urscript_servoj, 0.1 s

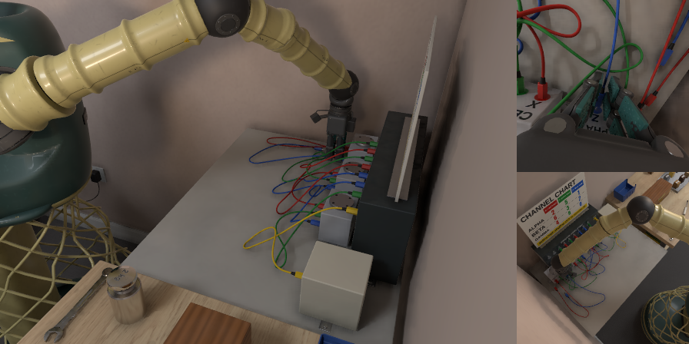R joints 117 7 25 71 -33 -53 64, 917 -110 48, 0 0 -100, 60 80 0, 13. Torso joints 637. Base. Camera 401 -1113 709, 21 81 -55, 97 -26 0
servoj([2.0420, 0.1304, 0.4418, 1.2444, -0.5708, -0.9306, 1.1100])
rq_move(226)
set_torso([0.637])
set_base([0.000, 0.000, 0.0000])

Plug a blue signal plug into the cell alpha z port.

servoj([2.0349, 0.1323, 0.4414, 1.2263, -0.5707, -0.9371, 1.0996])
rq_move(255)
set_base([0.000, 0.000, -0.0002])
